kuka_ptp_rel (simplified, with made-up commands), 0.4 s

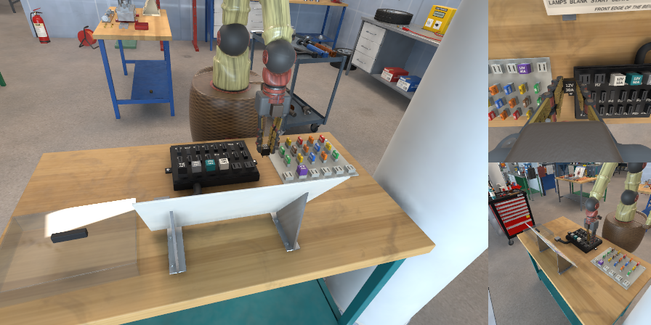R joints -9 4 30 110 1 35 0, 482 73 125, 1 1 -100, 13 -99 -1, 27. Torso joints 268. Camera 1174 -133 606, -77 16 -61, 13 99 9

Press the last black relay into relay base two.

PTP_REL {A1 9.18, A2 0.70, A3 0.83, A4 -0.09, A5 0.11, A6 -1.47, A7 -9.27}
GRIP(0.0)
